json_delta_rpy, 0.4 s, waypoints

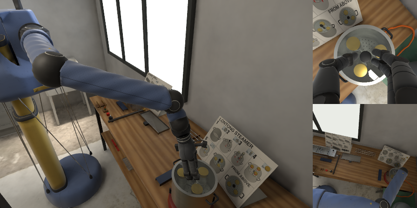R 435 -1154 248, 19 -27 -95, -79 -61 2, 38, tips 0 -31 176, 15 29 178, -15 30 178. Base. Camera -15 -1479 916, 51 69 -51, 80 -60 -1

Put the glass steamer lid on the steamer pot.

{"arm": {"position": {"x": 0.2, "y": 0.5, "z": 7.4}, "grip": 0.32, "thumb": {"thumb_x": 0.0, "thumb_y": -9.0, "thumb_z": 1.0}, "index": {"index_x": 0.0, "index_y": 9.0, "index_z": 0.0}, "middle": {"middle_x": 0.0, "middle_y": 9.0, "middle_z": 0.0}}}
